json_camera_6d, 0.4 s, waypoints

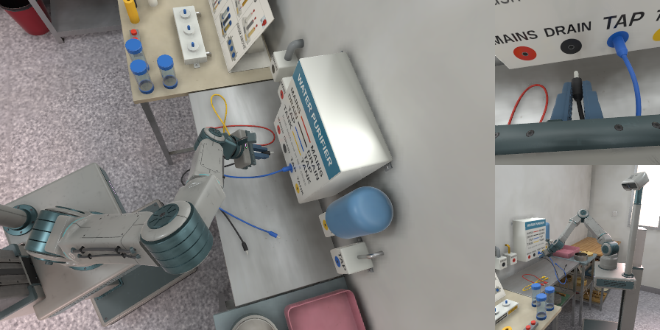R 53 -39 954, 71 9 70, 18 94 -30, 13. Base. Camera 1033, 10 -33 -94
{"arm": {"position": [0.053, -0.039, 0.954], "rotation": [0.685, -0.339, -0.645, 0.180, 0.937, -0.301], "gripper": 0.013}, "base": [0.000, 0.000, 0.000]}

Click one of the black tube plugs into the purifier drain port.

{"arm": {"position": [0.071, -0.046, 0.944], "rotation": [0.666, -0.373, -0.646, 0.241, 0.927, -0.288], "gripper": 0.000}, "base": [0.000, 0.000, 0.000]}
